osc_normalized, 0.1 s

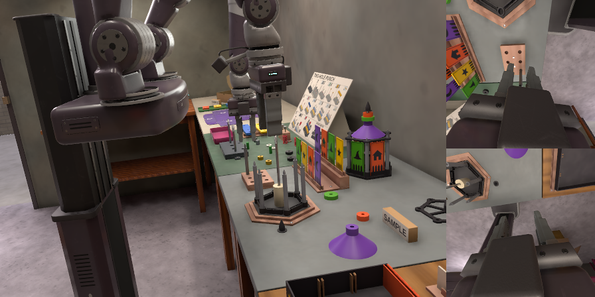R 334 -229 296, 0 0 -100, 14 -99 0, 52. L 306 175 174, 0 -1 -100, -99 12 0, 28. Base. Camera 250 -988 475, -2 96 -27, 99 -1 -11

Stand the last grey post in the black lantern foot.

[0.000, 0.000, 0.000, 0.000, 0.000, 0.000, -0.11, -0.005, 0.150, -0.011, -0.008, -0.006, 0.046, 0.41, 0.000, 0.000, 0.000]
